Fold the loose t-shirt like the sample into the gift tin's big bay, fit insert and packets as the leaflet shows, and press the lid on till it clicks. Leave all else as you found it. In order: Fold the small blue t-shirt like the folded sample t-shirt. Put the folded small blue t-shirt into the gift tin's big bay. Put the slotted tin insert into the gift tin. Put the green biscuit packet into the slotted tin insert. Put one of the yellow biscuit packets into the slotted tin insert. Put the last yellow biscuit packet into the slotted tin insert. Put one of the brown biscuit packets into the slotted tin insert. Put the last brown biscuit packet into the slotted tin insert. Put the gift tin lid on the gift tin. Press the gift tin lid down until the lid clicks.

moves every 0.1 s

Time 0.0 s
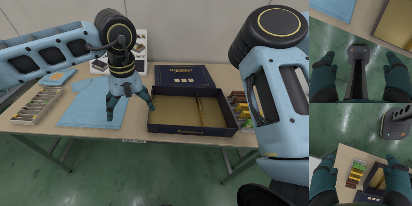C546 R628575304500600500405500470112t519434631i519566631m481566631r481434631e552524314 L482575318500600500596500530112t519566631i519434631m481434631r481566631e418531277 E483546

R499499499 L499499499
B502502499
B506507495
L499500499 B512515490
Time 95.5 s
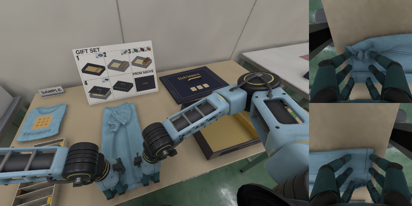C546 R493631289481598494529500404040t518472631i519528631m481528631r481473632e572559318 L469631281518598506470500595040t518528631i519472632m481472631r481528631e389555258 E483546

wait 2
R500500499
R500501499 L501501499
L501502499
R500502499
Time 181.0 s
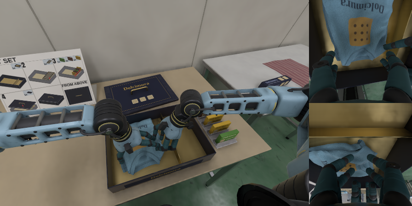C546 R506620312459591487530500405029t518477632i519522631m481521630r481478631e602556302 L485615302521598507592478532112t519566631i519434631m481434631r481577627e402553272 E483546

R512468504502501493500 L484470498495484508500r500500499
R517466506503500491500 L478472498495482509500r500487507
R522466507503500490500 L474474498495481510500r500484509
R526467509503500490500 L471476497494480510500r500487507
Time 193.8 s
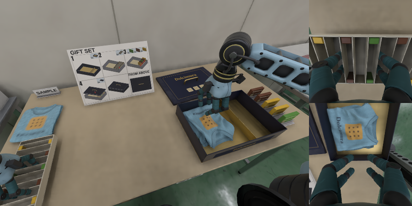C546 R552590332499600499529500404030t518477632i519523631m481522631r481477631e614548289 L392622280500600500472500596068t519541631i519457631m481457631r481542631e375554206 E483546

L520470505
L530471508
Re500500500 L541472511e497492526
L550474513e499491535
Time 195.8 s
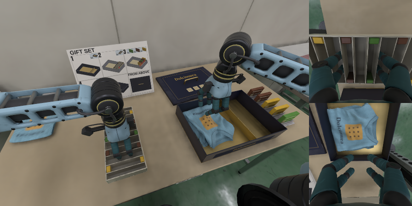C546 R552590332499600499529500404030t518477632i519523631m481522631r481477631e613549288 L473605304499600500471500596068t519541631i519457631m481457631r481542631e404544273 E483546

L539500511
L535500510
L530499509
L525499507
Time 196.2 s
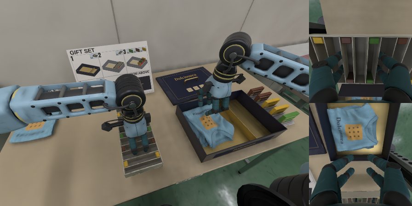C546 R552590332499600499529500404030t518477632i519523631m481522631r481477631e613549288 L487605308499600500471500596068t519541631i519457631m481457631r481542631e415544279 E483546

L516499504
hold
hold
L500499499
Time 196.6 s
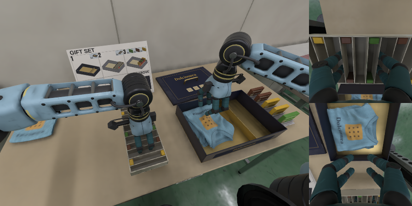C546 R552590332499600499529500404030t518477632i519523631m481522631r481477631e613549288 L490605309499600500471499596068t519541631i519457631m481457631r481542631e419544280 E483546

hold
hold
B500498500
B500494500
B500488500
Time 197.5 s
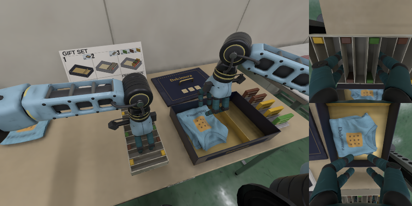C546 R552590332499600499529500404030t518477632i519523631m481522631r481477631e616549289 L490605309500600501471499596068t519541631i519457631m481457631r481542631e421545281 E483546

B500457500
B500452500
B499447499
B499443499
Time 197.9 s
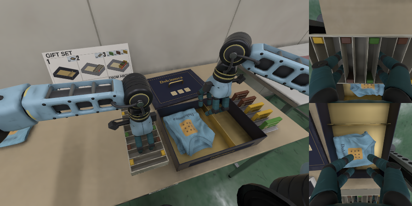C546 R552590332499600499529500404030t518477632i519523631m481522631r481477631e614549288 L490605309500600501471499596068t519541631i519457631m481457631r481542631e420545281 E483546

B500440500
B500437500
B500435500
B500434499
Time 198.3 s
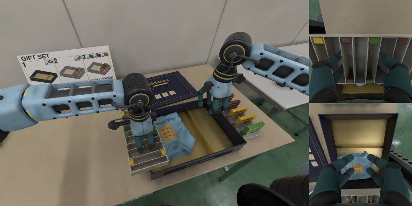C546 R552590332499600499529500404030t518477632i519523631m481522631r481477631e614549288 L490605309500600500471499596068t519541631i519457631m481457631r481542631e419544281 E483546

B500433499
B499433500
B500434500
B500435500
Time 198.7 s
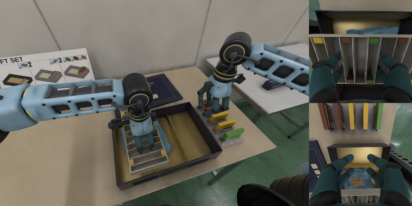C546 R552590332499600499529500404030t518477632i519523631m481522631r481477631e613549288 L490605309499600501471499596068t519541631i519457631m481457631r481542631e419544281 E483546

B500437500
B499440500
B500444499
B500448499
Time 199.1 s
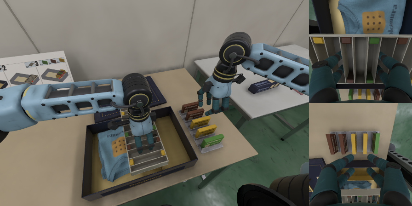C546 R552590332499600499529500404030t518477632i519523631m481522631r481477631e616549289 L490605308499600500471499596068t519541631i519457631m481457631r481542631e421544281 E483546

B500452500
B500457500
B500462500
B500469500
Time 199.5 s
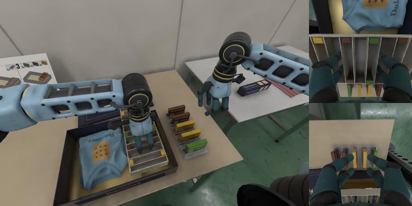C546 R551590332499600499529500404030t518477632i519523631m481522631r481477631e613549288 L490605309499600500471499596068t519541631i519457631m481457631r481542631e418544280 E483546

B499475500
B500481500
B500488500
B500495500
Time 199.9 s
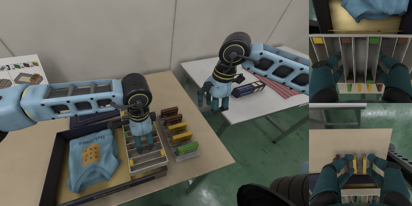C546 R551590332499600499529500404030t518477632i519523631m481522631r481477631e612549288 L489605309499600501471499596068t519541631i519457631m481457631r481542631e418544280 E483546

hold
hold
hold
hold
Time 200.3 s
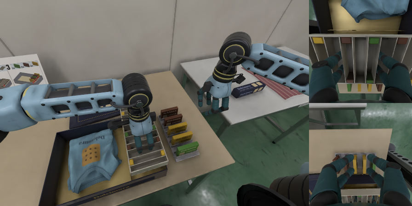C546 R552590332499600499529500404030t518477632i519523631m481522631r481477631e614549288 L490605309500600501471499596068t519541631i519457631m481457631r481542631e419544281 E483546

L500502499
L498504498
L497508498
L497510498
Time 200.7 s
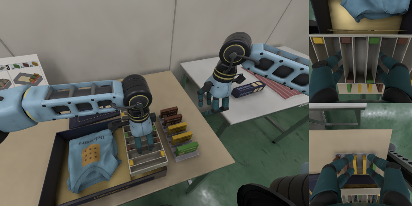C546 R552590332499600499529500404030t518477632i519523631m481522631r481477631e613549288 L490606308500600500471499596068t519541631i519457631m481457631r481542631e418545280 E483546

L497511498500499500500
L497511498
L497510498
L497508498
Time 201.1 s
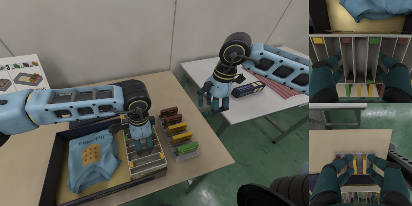C546 R552590332499600499529500404030t518477632i519523631m481522631r481477631e613549288 L489610308499600500470500596068t519541631i519457631m481457631r481542631e418547280 E483546

L498505498500500499500
hold
hold
hold
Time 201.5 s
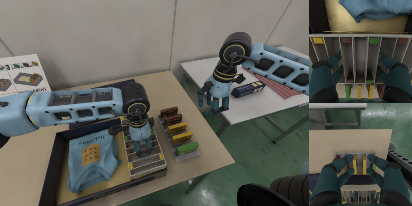C546 R552590332499600499529500404030t518477632i519523631m481522631r481477631e613549288 L489612308500600500470500596068t519541631i519457631m481457631r481542631e418548280 E483546

hold
hold
L499499499
L498499499
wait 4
L499501498
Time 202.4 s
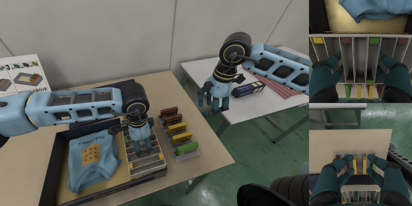C546 R552590332499600499529500404030t518477632i519523631m481522631r481477631e613549288 L488612308500600500470500596068t519541631i519457631m481457631r481542631e417548280 E483546

L499504498
L499506498
L500507499
L500507499
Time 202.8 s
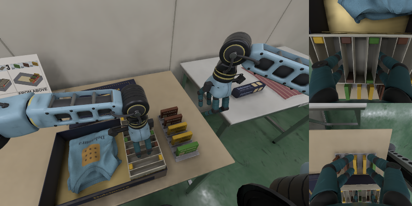C546 R552590332499600499529500404030t518477632i519523631m481522631r481477631e613549288 L488613308500600501470500595068t519541631i519457631m481457631r481541631e417548280 E483546

L500508499
L499499499500500500500
hold
hold
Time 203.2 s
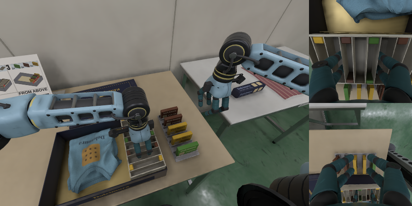C546 R552590332499600499529500404030t518477632i519523631m481522631r481477631e613549289 L488614308500600502470498595068t519541630i519457632m481457631r481541631e417548280 E483546

hold
hold
hold
L500499497498500500500
hold
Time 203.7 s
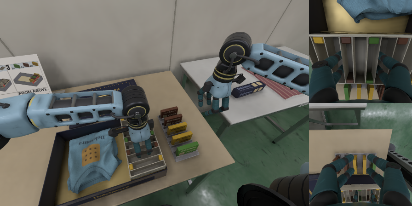C546 R552590332499600499529500404030t518477632i519523631m481522631r481477631e613549288 L488613308500600501470499595068t519541630i519457632m481457631r481541631e417548280 E483546

L500499496
hold
L500499498
hold
hold
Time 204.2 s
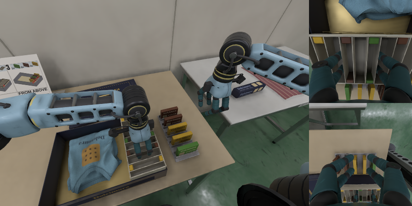C546 R552590332499600499529500404030t518477632i519523631m481522631r481477631e613549288 L489613307500600500470500595068t519541630i519457632m481457631r481541631e418548280 E483546

hold
L499500499
L499502499
L499504499
L499506499
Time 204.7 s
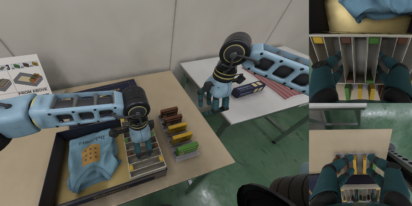C546 R552590332499600499529500404030t518477632i519523631m481522631r481477631e613549288 L488614307500600499470500595068t519541630i519457632m481457631r481541631e418549280 E483546

L499506499
L500507499
L500506499
L500507499
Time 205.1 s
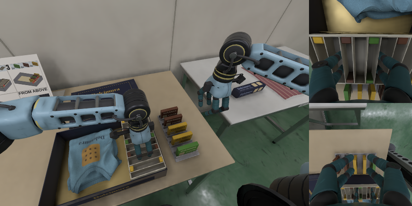C546 R552590332499600499529500404030t518477632i519523631m481522631r481477631e613549288 L488617307500600499470500595068t519541630i519457632m481457631r481541631e418550281 E483546

L499507499
L499507498
L499507498
L499507498
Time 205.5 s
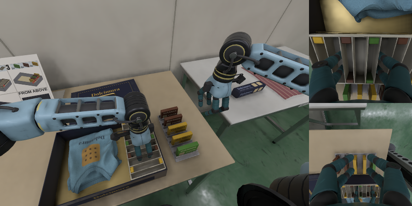C546 R552590332499600499529500404030t518477632i519523631m481522631r481477631e613549288 L488619307500600499470500595068t519541630i519457632m481457631r481541631e418551281 E483546

L499507499
L500506499
L500506499
L500507499
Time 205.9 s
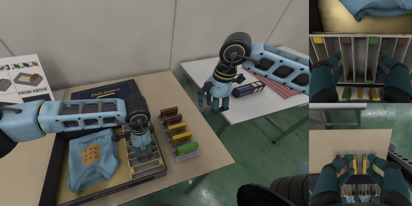C546 R552590332499600499529500404030t518477632i519523631m481522631r481477631e613549288 L488622308500600499470500596068t519541630i519457631m481457631r481541631e418552281 E483546

L499507499
L499507499
L499507498
L499507498
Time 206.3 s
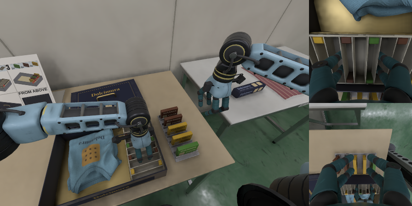C546 R552590332499600499529500404030t518477632i519523631m481522631r481477631e613549288 L488624307500600499470500596068t519541630i519457632m481457631r481541631e418554281 E483546

L499507499
L499506499
L499506499
L499507499
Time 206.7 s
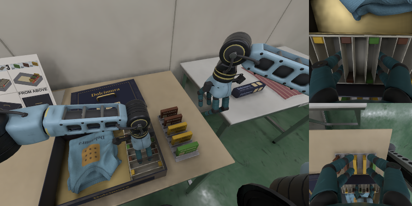C546 R552590332499600499529500404030t518477632i519523631m481522631r481477631e613549288 L488627308500600500471500596068t519541630i519457631m481457631r481541631e419555281 E483546

L499507499
L499507499
L499507499
L499507499
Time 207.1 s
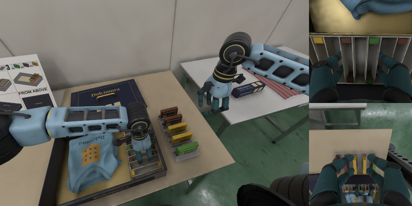C546 R552590332499600499529500404030t518477632i519523631m481522631r481477631e613549288 L488630308500600500471500596068t519541630i519457631m481457631r481541631e419556281 E483546

L499507499
L500506499
L500504499
L499499499
hold
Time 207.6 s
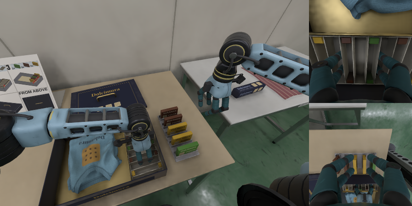C546 R552590332499600499529500404030t518477632i519523631m481522631r481477631e613549289 L488631308500600499471501596068t519541630i519457631m481457631r481541631e419557281 E483546

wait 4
L500500499t500488500i500520498m500520498r500481498
Lt500496500i500508500m500508500r500493500
Lt500501500i500499500m500499500r500501500
Lt500503500i500497500m500497500r500503500
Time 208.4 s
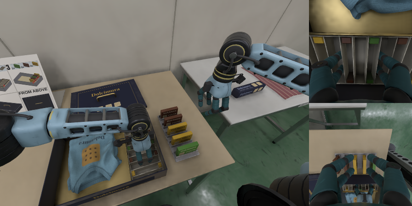C546 R552590332499600499529500404030t518477632i519523631m481522631r481477631e613549288 L488631308500600499470501596071t519543631i519456631m481455631r481543631e419557281 E483546

Lt500505500i500495500m500495500r500505500
Lt500508500i500492500m500493500r500507500
Lt500506500i500494500
Lt500503500i500498500m500498500
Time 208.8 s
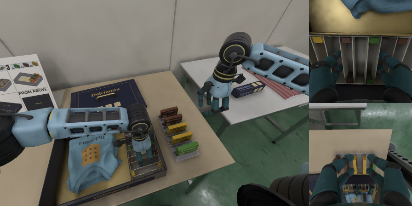C546 R552590332499600499529500404030t518477632i519523631m481522631r481477631e613549288 L488631308500600500470500595084t519550631i519450632m481450631r481548631e419557281 E483546

Lr500501500
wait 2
L499497498
L499495498
L499492499
R499499498 L500490499
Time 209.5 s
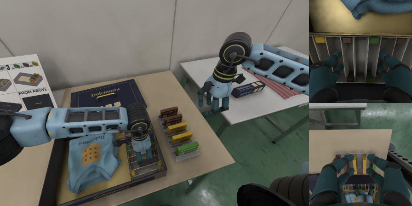C546 R552590332499600499529500404030t518477632i519523631m481522631r481477631e613549288 L488630307500600500470500595084t519550631i519450631m481450631r481550631e419556281 E483546

R498499498 L500487499
R498499497500499499500 L500485499
R497499496 L499483499
R497500496i500499500r500501500 L499481499
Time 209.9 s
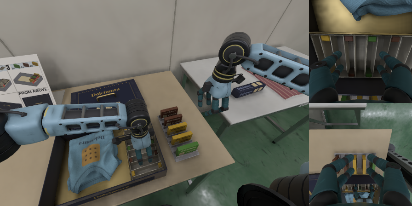C546 R552590332499600499529500404030t518477632i519523631m481522631r481477631e613549289 L488626308500600500470500595084t519550631i519450631m481450631r481550631e418554281 E483546

R496500495 L499478499
R496500495501499500500 L497475498
R495500494 L493470497
R495500494 L487466497
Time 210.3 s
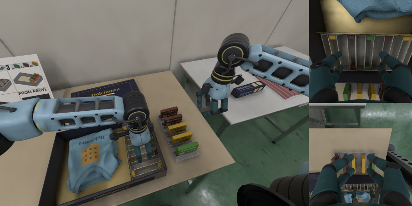C546 R550590330500600500530500405029t518477632i519522631m481522631r481478631e613549289 L488617307500600500470500595084t519550631i519450631m481450631r481550631e417550280 E483546

R493501492 L481465495
R492502491 L476466494t500499501i500499500
R490503489 L471470493500502500500t500494501i500506501m500507501r500493501
R489505487 L466473492500503500500t500496500i500504500m500504500r500496500
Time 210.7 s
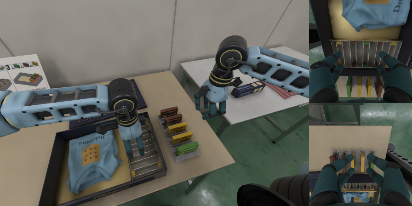C546 R548591328500600500530500405029t518477632i519522631m481522631r481478631e613549289 L481606306500600500471500596082t519549631i519450632m481451631r481549631e410545277 E483546

R487507484 L461476491500504500500
R486509482 L455478490500504500500t500498499i500502499m500503499r500498499
R485510481 L450480490500504500500t500499500i500500499m500501500
R484511480500501500500 L445481490499505501500t500493500i500508500m500509500r500491500
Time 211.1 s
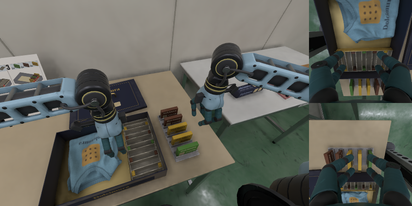C546 R544594323500600500530500405029t518477632i519522631m481522631r481478631e612549290 L467598303501600501475499597074t519545631i519454631m481455631r481544631e398543268 E483546

R483512479 L441483489499505501500t500497500i500503500m500503500r500497500
R482513478 L438484488499504501500t500492500i500511500m500511500r500489500
R482514477 L436487487500504500500t499500500i500501500m500500499r500501500
R482513477i500501500r500499500 L435489487500504501500t500499500m500500499r500499500
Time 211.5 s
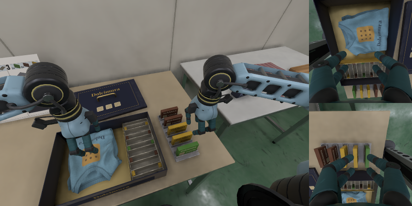C546 R538598316500600500529500404029t518477632i519522631m481522631r481478631e611550293 L447593300501600501480499598061t519539631i519461631m481463631r481537631e386543254 E483546

R483513478 L436492488500504501500i500499500m500498500r500503500e475501451
R484512479 L438493489499503501500t500499500i500501500r500501500e479503453
R485512481 L442495489499503501500m500501500e485504459
R486511483 L447497489i500501500r500499500e488507463
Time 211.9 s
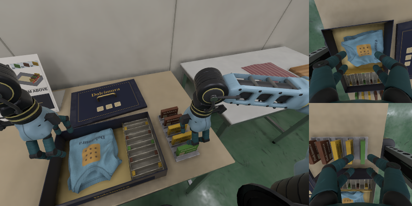C546 R533603310500600501529500404030t518477632i519523631m481522631r481477631e608551296 L427590297501600501484499599062t519539631i519461631m481460631r481539631e378544238 E483546

R488510484 L453498491500502501500t500495500i500506500m500507500r500493500e491507468
R491508487 L460499492500502501500t500499500i500501500m500501500r500499500e494505474
R494505491 L473499495
R497502495500500500500
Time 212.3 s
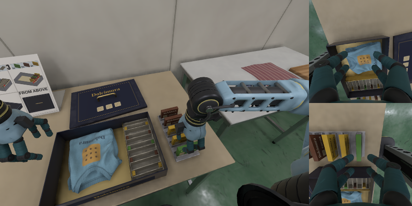C546 R529606305500600500529500404030t518477632i519523631m481522631r481477631e606552299 L413590294501600501487499599058t518537631i519463631m481463631r481537631e376546228 E483546

L496500498
L500500499
hold
hold
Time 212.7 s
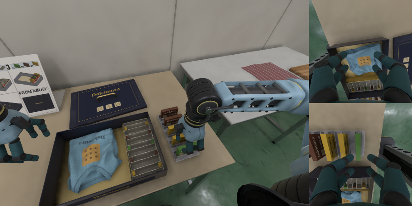C546 R529606305500600500529500404030t518477632i519523631m481522631r481477631e605552300 L412590294500600501487499599059t518538631i519462631m481462631r481538631e375546227 E483546

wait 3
L502499500
hold
hold
L500500499
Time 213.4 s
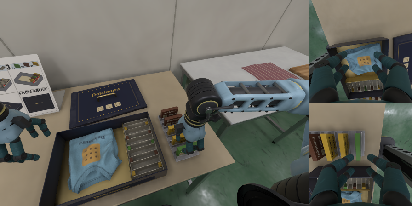C546 R529606305500600500529500404030t518477632i519523631m481522631r481477631e605552300 L412590294500600501487499599059t518538631i519462631m481462631r481538631e376546228 E483546

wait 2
R503502501i500499500
R506506503t500501500m500499500r500501500
R509510504
R511513505t500502500i500499500 L501499499
